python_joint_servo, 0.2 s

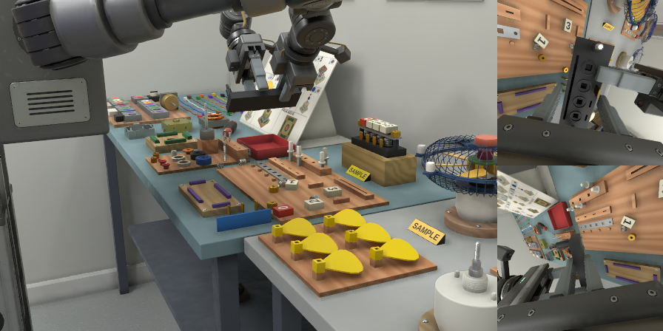R joints 104 34 -103 112 -36 15 -3, 499 -31 1073, 0 71 -71, 0 -71 -71, 16. L joints 105 30 -105 120 -32 6 5, 453 -4 1064, 0 -70 -71, 0 -71 70, 60. Torso joints 748. Base. Camera 69 -1175 1274, 28 92 -28, 95 -30 -3
right.servo_j([1.808, 0.594, -1.791, 1.955, -0.620, 0.259, -0.046])
right.gripper.move(0.016)
left.servo_j([1.830, 0.521, -1.830, 2.093, -0.562, 0.099, 0.085])
left.gripper.move(0.060)
torso.move(0.748)
base.move(0.000, 0.000, 0.000)

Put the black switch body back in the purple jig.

right.servo_j([1.807, 0.595, -1.790, 1.955, -0.619, 0.260, -0.045])
right.gripper.move(0.000)
left.servo_j([1.834, 0.521, -1.834, 2.096, -0.557, 0.098, 0.088])
left.gripper.move(0.021)
